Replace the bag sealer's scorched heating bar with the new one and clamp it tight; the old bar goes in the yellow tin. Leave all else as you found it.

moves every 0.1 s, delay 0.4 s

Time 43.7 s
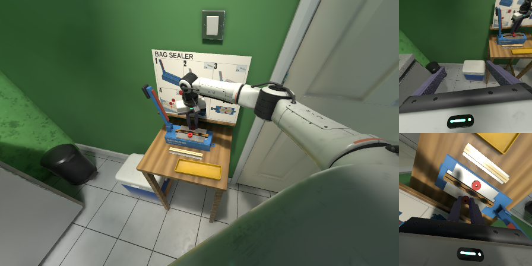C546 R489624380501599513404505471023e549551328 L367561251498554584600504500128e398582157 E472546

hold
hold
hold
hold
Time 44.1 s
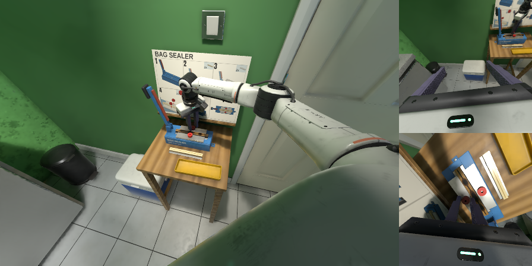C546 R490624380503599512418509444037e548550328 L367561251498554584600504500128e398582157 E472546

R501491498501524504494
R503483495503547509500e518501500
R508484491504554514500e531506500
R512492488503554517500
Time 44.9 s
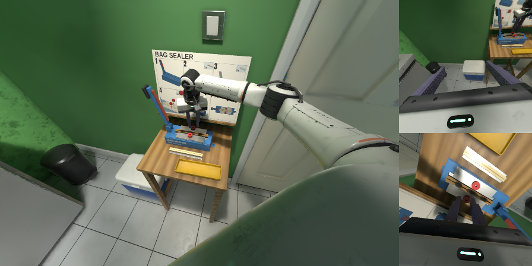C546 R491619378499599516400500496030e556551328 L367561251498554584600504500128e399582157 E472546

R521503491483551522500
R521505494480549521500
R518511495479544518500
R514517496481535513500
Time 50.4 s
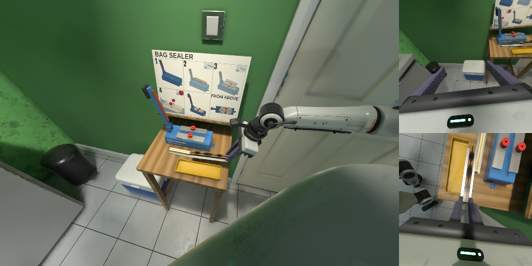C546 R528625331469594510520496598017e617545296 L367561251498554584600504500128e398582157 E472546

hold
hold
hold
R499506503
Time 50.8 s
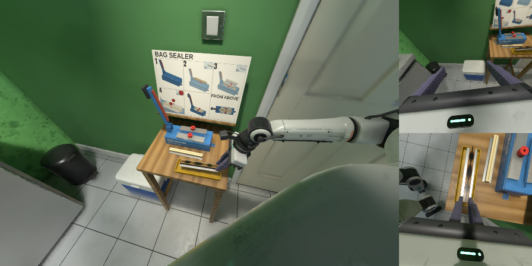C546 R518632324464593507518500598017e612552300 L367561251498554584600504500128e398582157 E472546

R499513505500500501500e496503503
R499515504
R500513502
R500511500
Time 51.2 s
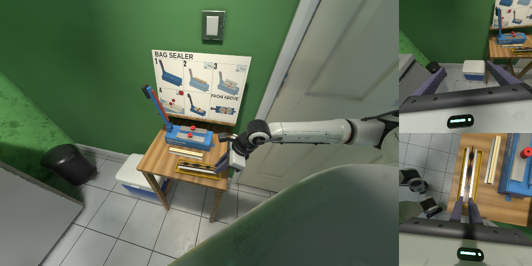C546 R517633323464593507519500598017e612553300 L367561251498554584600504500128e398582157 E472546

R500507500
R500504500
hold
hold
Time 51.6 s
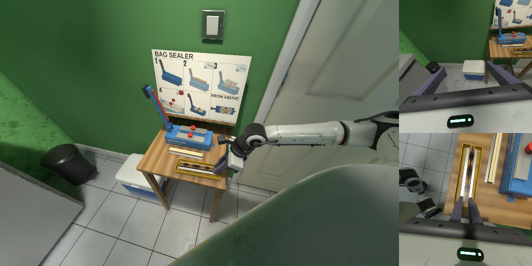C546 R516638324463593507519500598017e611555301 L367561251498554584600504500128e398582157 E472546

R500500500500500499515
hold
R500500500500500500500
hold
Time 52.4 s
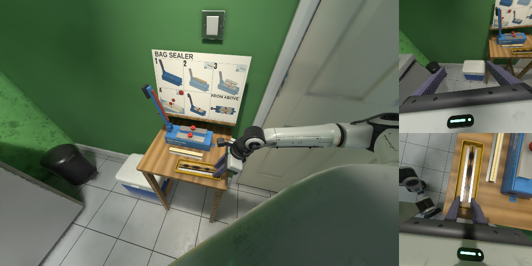C546 R516640324463593507519500598032e611556301 L367561251498554584600504500128e398582157 E472546

R486475520504502499503
R477487532505503499500
R475497536502503499500
R477503533499502500500
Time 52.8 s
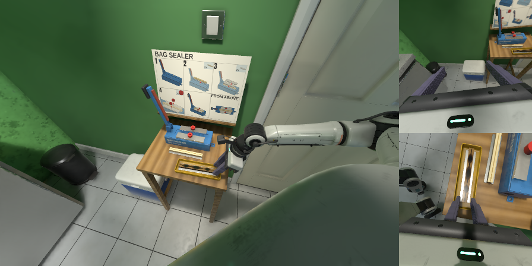C546 R516636325463593508519499598032e611555301 L367561251498554584600504500128e398582157 E472546

R481507527497501501500
R485507522496501502500
R491504513
hold
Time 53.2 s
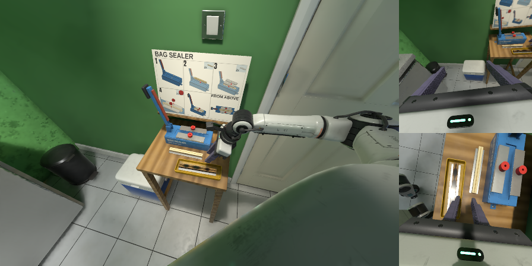C546 R507631339465593513523495597035e603559307 L367561251498554584600504500128e398582157 E472546

hold
hold
R500510502
R499519503
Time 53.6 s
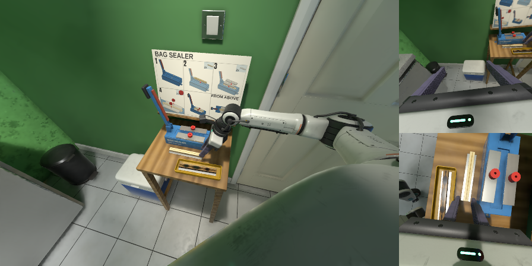C546 R501633346463593509524500597035e595564311 L367561251498554584600504500128e398582157 E472546

R498520502
R498515501
R499508500
hold
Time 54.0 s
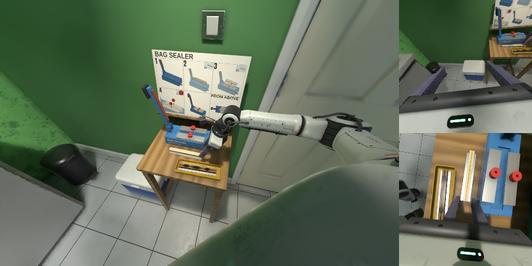C546 R501636347463593509524500597035e595564311 L367561251498554584600504500128e398582157 E472546

hold
hold
R500500500499500499465
hold
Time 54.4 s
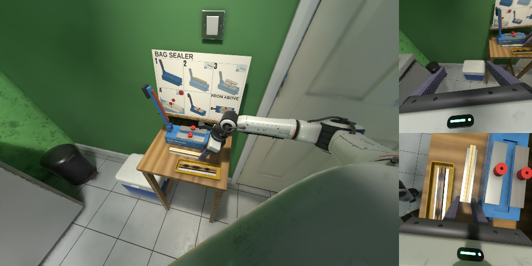C546 R501642347463593509524500597035e593567311 L367561251498554584600504500128e398582157 E472546

R500500500500500500500
hold
hold
hold
R502492500500500499500
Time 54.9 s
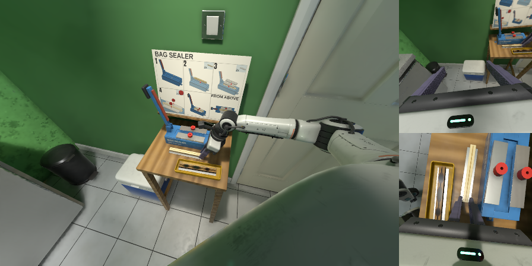C546 R501641347464593508524500597018e593567311 L367561251498554584600504500128e398582157 E472546

R505479499499501496500e501488505
R512466498500500493500
R523460495501499489500
R530459493502499486500
R533459493503499485500
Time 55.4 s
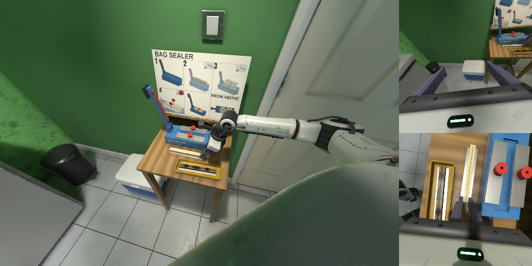C546 R501640347465593509524500597017e593567311 L367561251498554584600504500128e398582157 E472546

R534460494503499485500
R536461498502498485500
R537465505501498485500
R537471512500499486500
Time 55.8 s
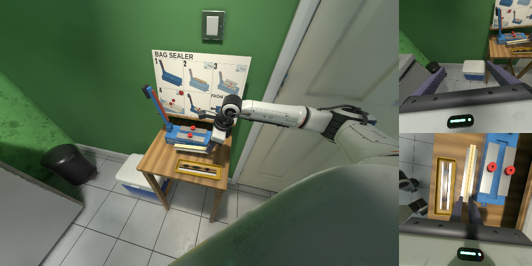C546 R510624345480597510523495597017e595559313 L367561251498554584600504500128e398583157 E472546

R535478518500499488500
R531485522499499491500
R525491523498500493500
R520495522498501494500
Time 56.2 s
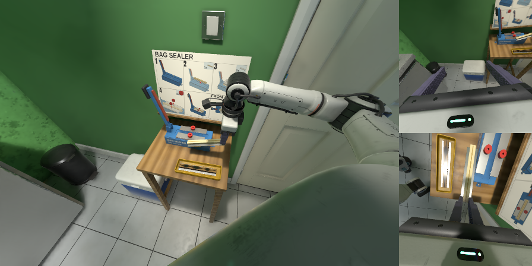C546 R526608344501599514518486597017e596551315 L367561251498554584600504500128e399583157 E472546

R512500519498501495500
R503504515498501497500
R499506510498501498500
R499503505
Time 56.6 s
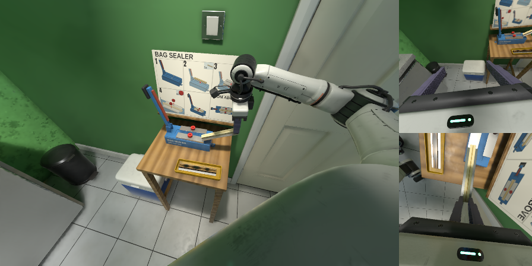C546 R539600353516598512515486598017e596548315 L367561251498554584600504500128e398582157 E472546

hold
hold
hold
R499503500501500500500
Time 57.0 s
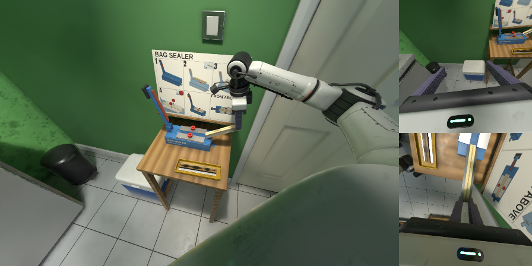C546 R542602360521597507516489598017e592548318 L367561251498554584600504500128e399582157 E472546

R499505499
R499504499
R499503499
R499502497
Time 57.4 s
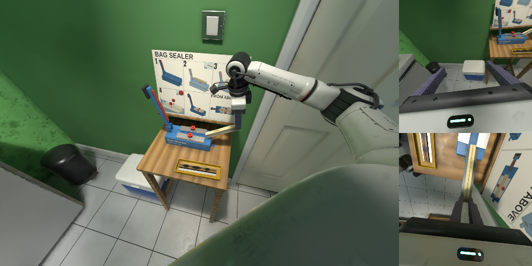C546 R542602360522597507516489598017e592548318 L367561251498554584600504500128e398582157 E472546

R499500496499500500500
R499500498496503501500e498495502
R499502500492505502500e495493504
R499503501492504502500
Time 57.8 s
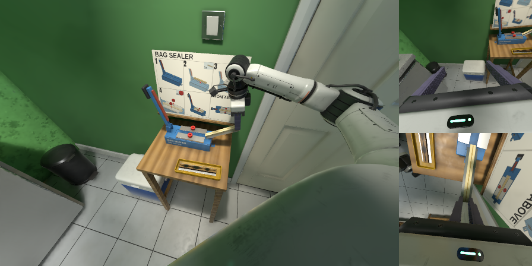C546 R542604360522597508516488598017e592549318 L367561251498554584600504500128e398582157 E472546

R499503501494503502500
R499502501
R498502502
R499505502500500502500
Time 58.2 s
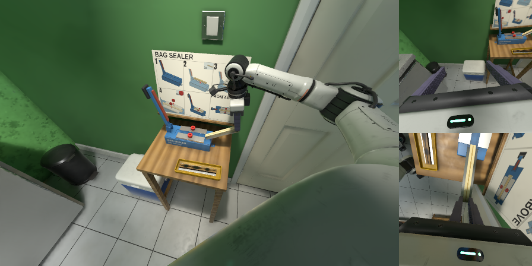C546 R541604359521598501521494598017e591548319 L367561251498554584600504500128e399583157 E472546

R502509501501500505500
R505516499503500511500
R507520498504500514500
R505513499502500509500
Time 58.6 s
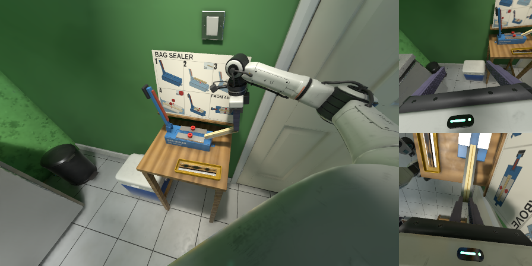C546 R541605360518598496523500597017e589548320 L367561251498554584600504500128e399583157 E472546

hold
hold
hold
hold
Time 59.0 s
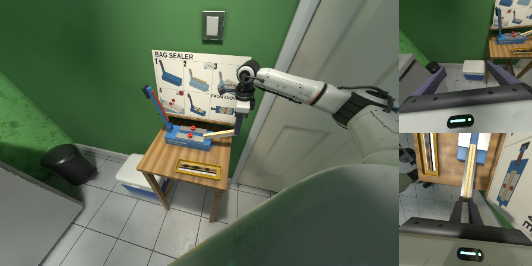C546 R542611360503600499524500597017e599548313 L367561251498554584600504500128e399583157 E472546

R502511500502500507500
R503521499503500513500
R502521499503501514500
R497517501503501511500
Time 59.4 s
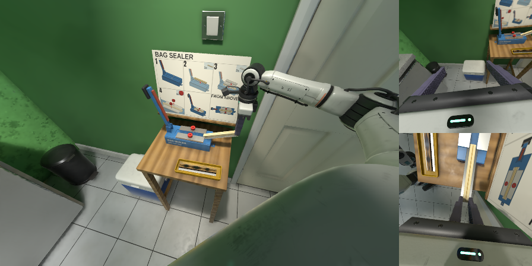C546 R543612360501600500523500597017e601548312 L367561251498554584600504500128e399583157 E472546

R490513503503500509500
R486510504502500507500
R479508505501500506500
R472507507502500505500
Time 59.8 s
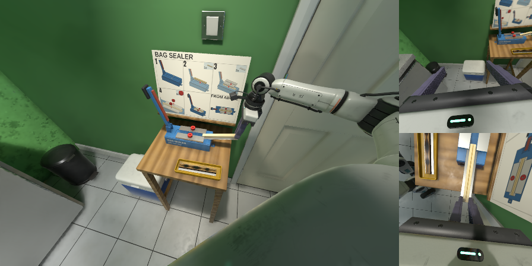C546 R543619359485599503524500597017e608547306 L367561251498554584600504500128e398583157 E472546

R466506508502500504500
R462504509501500503500
R462503510501500502500e476510517
R463502509501500502500
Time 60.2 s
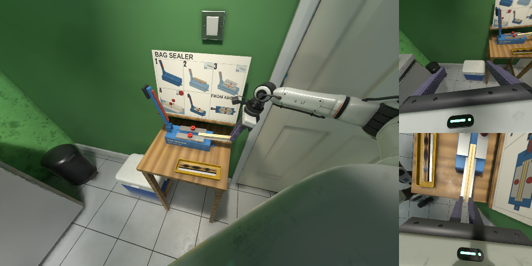C546 R537624361473596506524500597017e609549305 L367561251498554584600504500128e398583157 E472546

R469501508
R474500506500500501500
R482500504
R487500503501500501500
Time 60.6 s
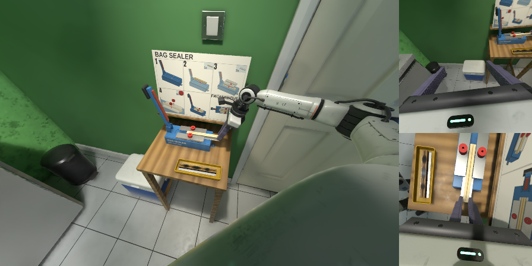C546 R521626365469595508524500597017e600554312 L367561251498554584600504500128e399583157 E472546

R492500502
R494500502500500501500
R497502501500500502500
R499503500501500503500
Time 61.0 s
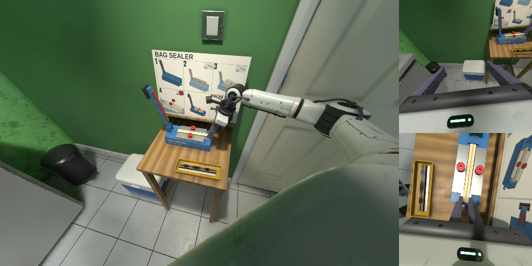C546 R510627368468594508524500597017e591557316 L367561251498554584600504500128e399582157 E472546

R500502500
R501500500
R501500500500500501500
hold
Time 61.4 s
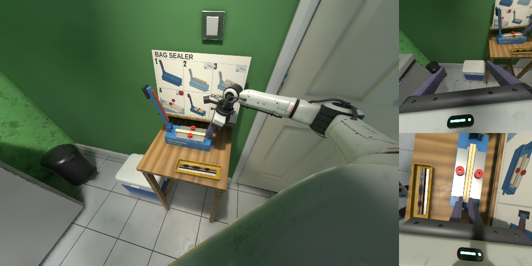C546 R508627368467594508524500597017e589558317 L367561251498554584600504500128e398583157 E472546

hold
hold
hold
R501500499
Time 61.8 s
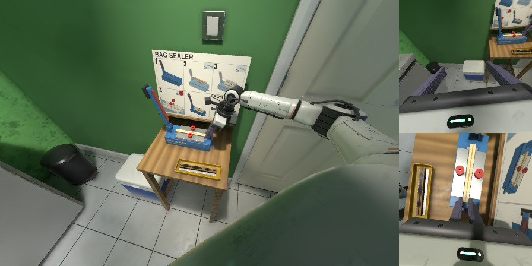C546 R508628368465593509524500597017e590558316 L367561251498554584600504500128e399583157 E472546

hold
R501500500
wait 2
R500501500500500500519
hold
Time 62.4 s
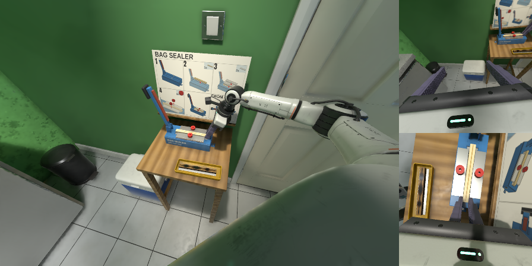C546 R508628368465593509524500597017e591558316 L367561251498554584600504500128e399583157 E472546

hold
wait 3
R499492501502497499500
R496478502504491498500
R492474505508479494500
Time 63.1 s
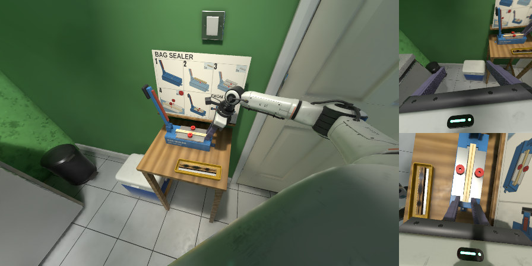C546 R508628368465593509524500597036e591558316 L367561251498554584600504500128e399583157 E472546

R486484508513464488500
R483494510516455484500
R482498511515452483500
R483499511513451482500
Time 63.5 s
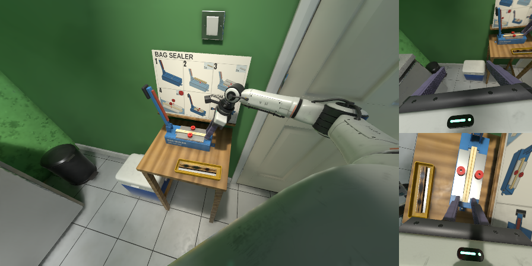C546 R508624369466594509518497598036e590557317 L367561251498554584600504500128e399583157 E472546

R483499511511450482500
R483500511509450482500
R483501511507450481500
R484502509504449482500
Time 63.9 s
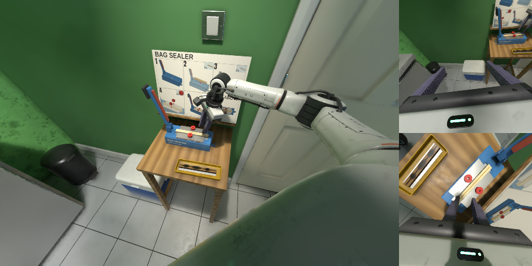C546 R501619373480597512454479586036e578555323 L367561251498554584600504500128e399583157 E472546

R487504508501449484500
R492509506498450488500
R496513502496451491500
R499511501496463495500
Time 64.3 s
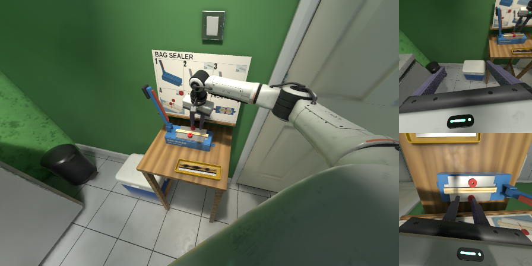C546 R493619378496599517404492527036e560551328 L367561251498554584600504500128e399582157 E472546

R500506500498482498500
hold
hold
hold
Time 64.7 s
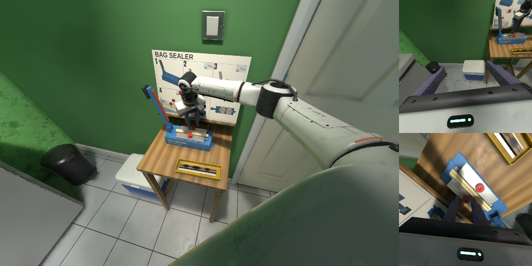C546 R490623380503599515413510453036e549550328 L367561251498554584600504500128e399582157 E472546

hold
hold
R499499501
hold
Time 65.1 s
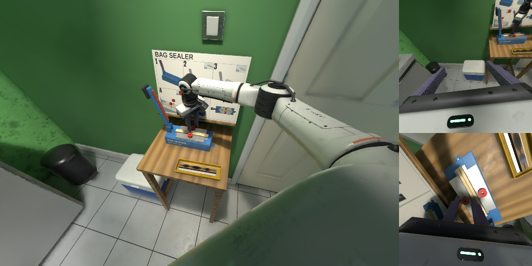C546 R489625380503599513421511439036e549550328 L367561251498554584600504500128e399583157 E472546

hold
hold
R500500500500500500464
hold
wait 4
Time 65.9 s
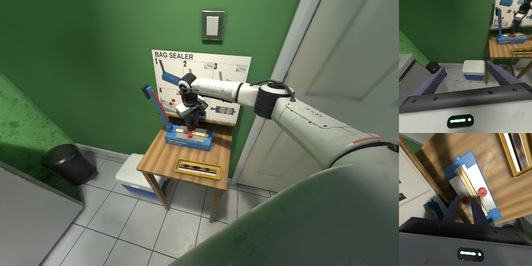C546 R489624380503599513421510439036e548550328 L367561251498554584600504500128e399583157 E472546

R500500500500513502500
R501500499501535504500
R501501499501550506500
R501501499501555507500
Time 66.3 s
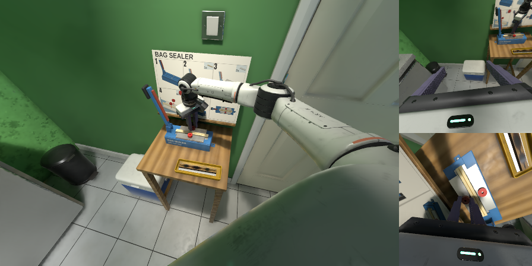C546 R489624380503599513421510439024e548550328 L367561251498554584600504500128e399583157 E472546

R500501499501556507500
R500500499501556508500
R500500499502556508500
R500500499502556508500
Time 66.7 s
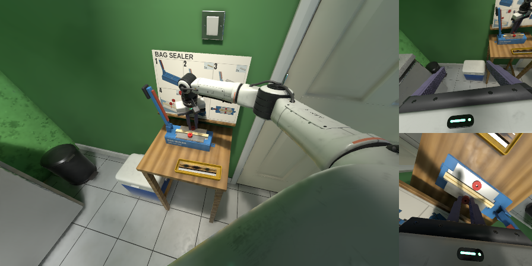C546 R489624380503599513401505491024e548550328 L367561251498554584600504500128e399583157 E472546

R500500499503556508500
R500500499503556508500
R500500499503556508500
R500500500503556508500
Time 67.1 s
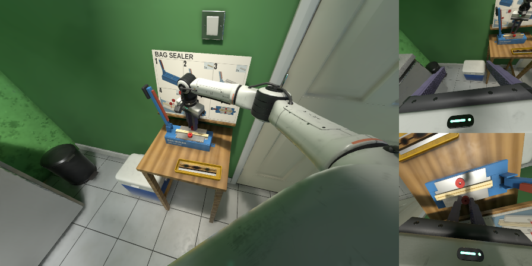C546 R489625380504599512428495569023e547552327 L367561251498554584600504500128e399582157 E472546

R500500500503556508500
R500500500504556507500
R500500500504556507500
R500500500505556507500
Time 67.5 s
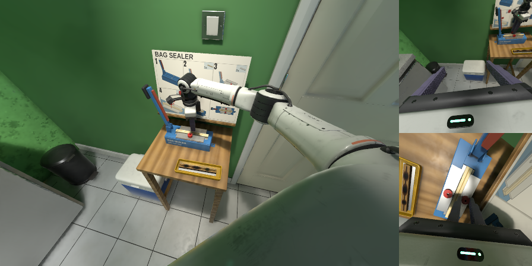C546 R489625380504599512505488599024e547553327 L367561251498554584600504500128e399583157 E472546

R500500500505556508500
R500500500505556508500
R500500500504556508500e498510497
R500500500503555509500
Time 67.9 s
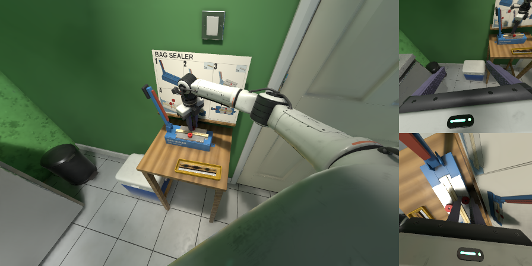C546 R489625380503599513579489560024e547556326 L367561251498554584600504500128e399583157 E472546

R500501500503555510500
R500500500502556511500
R500500500501556511500
R500500500501556510500
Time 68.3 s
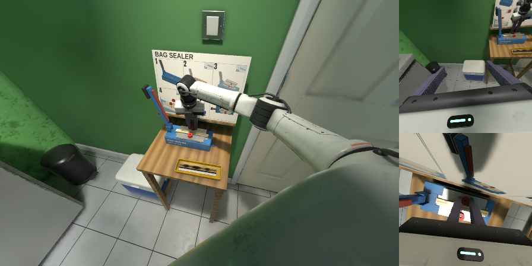C546 R489624380505598517598498480023e548559326 L367561251498554584600504500128e399582157 E472546

R500500500501556509500
R500500500501556509500
R501500500501543507510
R501500500501521503500
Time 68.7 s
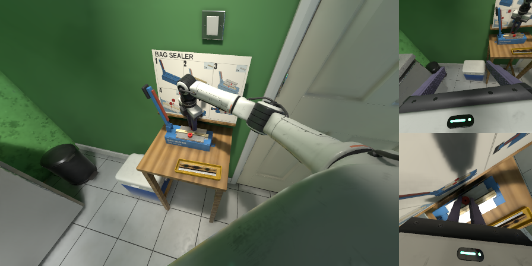C546 R489625380505599514549510414024e546562324 L367561251498554584600504500128e399582157 E472546

hold
hold
hold
R499500500
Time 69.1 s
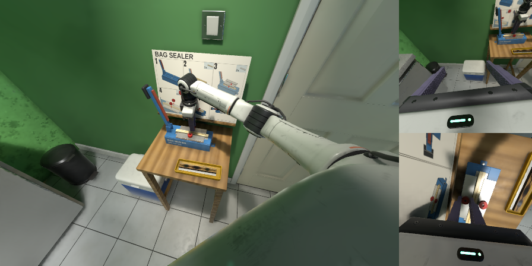C546 R489625380503599512481513403024e544564323 L367561251498554584600504500128e399582157 E472546

hold
hold
hold
R500500500500475497500
